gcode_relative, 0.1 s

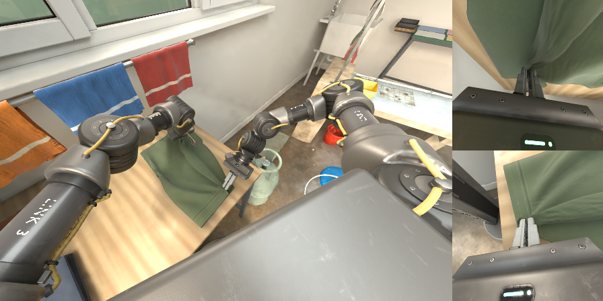R 354 -145 29, -26 64 -72, 92 38 0, 4. L 696 -42 34, 53 10 -84, -19 98 0, 6. Base. Head -25 53. Camera 118 -32 608, 55 -26 -79, -42 -91 0

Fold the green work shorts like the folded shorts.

T1 G91 G1 X-0.3 Y-0.3 Z-1.1 A0.0 B0.0 C0.0 S5.9
T2 G91 G1 X0.0 Y-0.8 Z-0.4 A0.0 B0.0 C0.0 S5.3
